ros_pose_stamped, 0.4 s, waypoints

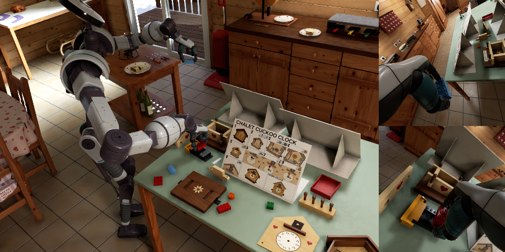R 558 -266 80, 0 -3 -100, 80 59 -2, 36, tips 23 19 153, 22 96 155, 9 55 78. L 574 298 352, 1 0 -100, -97 26 -1, 34, tips 22 -24 153, 21 -101 155, 8 -56 78. Base. Camera 446 -1797 1295, 3 82 -58, 99 -10 -9
right_pose: {position: {x: 0.5585, y: -0.2656, z: 0.0796}, orientation: {x: 0.450, y: 0.893, z: -0.013, w: 0.005}}
right_gripper: {position: 0.0365}
right_thumb: {thumb_x: 0.0226, thumb_y: 0.0187, thumb_z: 0.1533}
right_index: {index_x: 0.0219, index_y: 0.0956, index_z: 0.1546}
right_middle: {middle_x: 0.0089, middle_y: 0.0555, middle_z: 0.0784}
left_pose: {position: {x: 0.5740, y: 0.2981, z: 0.3524}, orientation: {x: -0.608, y: 0.794, z: -0.003, w: 0.005}}
left_gripper: {position: 0.0342}
left_thumb: {thumb_x: 0.0216, thumb_y: -0.0238, thumb_z: 0.1531}
left_index: {index_x: 0.0212, index_y: -0.1007, index_z: 0.1546}
left_middle: {middle_x: 0.0084, middle_y: -0.0560, middle_z: 0.0785}
base: {forward: 0.0000, left: 0.0000, turn_left: 0.000}

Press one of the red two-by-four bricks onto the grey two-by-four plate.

right_pose: {position: {x: 0.5598, y: -0.2612, z: 0.0655}, orientation: {x: 0.440, y: 0.898, z: -0.013, w: 0.003}}
right_gripper: {position: 0.0212}
right_thumb: {thumb_x: 0.0261, thumb_y: 0.0568, thumb_z: 0.1442}
right_index: {index_x: 0.0272, index_y: 0.0589, index_z: 0.1451}
right_middle: {middle_x: 0.0089, middle_y: 0.0555, middle_z: 0.0783}
left_pose: {position: {x: 0.5741, y: 0.2982, z: 0.3524}, orientation: {x: -0.608, y: 0.794, z: -0.003, w: 0.005}}
left_gripper: {position: 0.0188}
left_thumb: {thumb_x: 0.0238, thumb_y: -0.0588, thumb_z: 0.1432}
left_index: {index_x: 0.0267, index_y: -0.0641, index_z: 0.1467}
left_middle: {middle_x: 0.0084, middle_y: -0.0554, middle_z: 0.0791}
